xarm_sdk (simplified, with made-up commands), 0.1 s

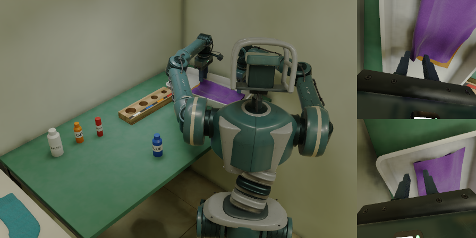R 543 48 54, 0 1 -100, -92 40 0, 30. L 627 244 54, 1 0 -100, -92 40 -1, 30. Base. Camera -1121 81 1073, 80 13 -59, 16 -99 -1
right.set_servo_cartesian([543.3, 48.4, 54.0, -179.9, 0.4, -113.4])
right.set_gripper_position(234)
left.set_servo_cartesian([626.9, 244.4, 53.7, -179.3, 0.4, -113.4])
left.set_gripper_position(229)
base.move(0.0, 0.0, 0.0)

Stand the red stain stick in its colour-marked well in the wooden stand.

right.set_servo_cartesian([543.5, 47.9, 64.1, -179.9, 0.4, -113.3])
left.set_servo_cartesian([627.0, 244.4, 63.7, -179.3, 0.4, -113.4])
base.move(-0.2, 0.0, 0.0)
